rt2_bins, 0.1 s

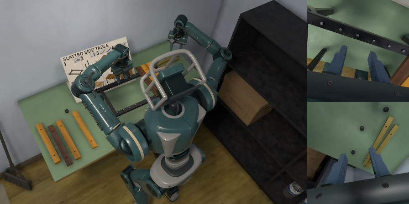R 422 -407 273, 1 0 -100, 82 58 0, 42. L 439 -24 251, -1 0 -100, -4 -100 0, 42. Base. Camera -383 540 1416, 41 -42 -81, -64 -77 7

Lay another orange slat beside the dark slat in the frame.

0 128 128 128 128 128 128 157 128 135 129 128 128 128 158 128 128 128
